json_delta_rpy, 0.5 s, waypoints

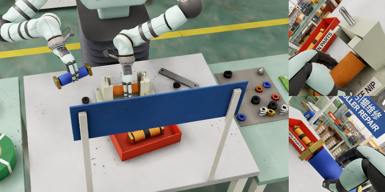R 477 -236 180, 30 10 -95, 90 30 31, 31, tips 15 17 105, 18 60 105, 4 60 106. L 442 -31 29, 0 -1 -100, -100 0 0, 50, tips 13 -8 105, 18 -71 105, 4 -70 105. Base. Camera 1574 -274 1263, -65 19 -74, 22 97 5

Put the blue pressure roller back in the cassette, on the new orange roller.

{"right": {"position": {"x": -0.2, "y": 0.0, "z": 0.6}, "grip": 0.19, "thumb": {"thumb_x": 1.0, "thumb_y": 25.0, "thumb_z": -8.0}, "index": {"index_x": -0.9, "index_y": -17.1, "index_z": -5.1}, "middle": {"middle_x": -0.4, "middle_y": -6.5, "middle_z": -1.9}}, "left": {"position": {"x": -0.4, "y": 2.5, "z": 38.7}, "rotation": {"roll": 0.0, "pitch": -0.5, "yaw": -1.0}, "grip": 0.57, "thumb": {"thumb_x": 0.4, "thumb_y": -1.9, "thumb_z": -0.1}, "index": {"index_x": -0.2, "index_y": 2.3, "index_z": 0.0}, "middle": {"middle_x": 0.0, "middle_y": 2.1, "middle_z": 0.0}}, "base": {"forward": -0.1, "left": 0.1, "turn_left": 0.0}}
